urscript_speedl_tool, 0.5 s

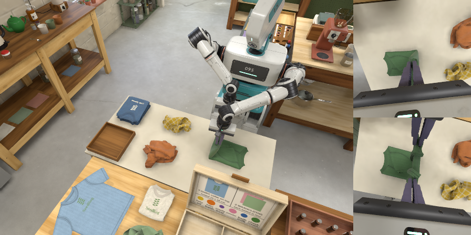R 274 1030 818, -6 98 -18, -95 0 31, 4. L 233 1030 690, 2 100 5, -95 0 31, 7. Base. Camera 2018, 0 76 64, 100 0 0

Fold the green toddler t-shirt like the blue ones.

speedl(in_tool([-0.020, -0.099, 0.055, -0.03, 0.01, 0.21]), a=5) # right
rq_move(243) # right
speedl(in_tool([-0.006, -0.071, 0.058, 0.00, -0.01, 0.19]), a=5) # left
rq_move(242) # left
set_base([0.000, 0.000, 0.000])
